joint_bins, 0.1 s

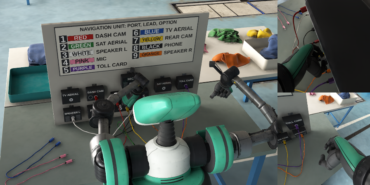R joints 142 92 -108 117 -98 91 -97, 458 -391 256, 12 40 -91, 62 -75 -25, 9, tips 18 30 106, 17 65 108, 7 43 74, -10 40 66, -22 39 59. L joints 104 -1 -96 50 -104 89 -27, 663 -25 123, 35 -39 -85, 1 -91 42, 0, tips 16 -37 104, 19 -59 108, 7 -45 63, -10 -43 56, -22 -42 51. Torso joints 204. Base. Camera -829 367 1272, 79 -23 -57, -25 -97 3

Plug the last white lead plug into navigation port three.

128 128 128 128 128 128 128 26 128 128 128 128 128 128 128 128 128 128 128 128 128 128 128 128 128 128 128 128 128 128 0 127 130 129 127 125 129 128 128 128 128 128 128 128 128 128 128 128 128 128
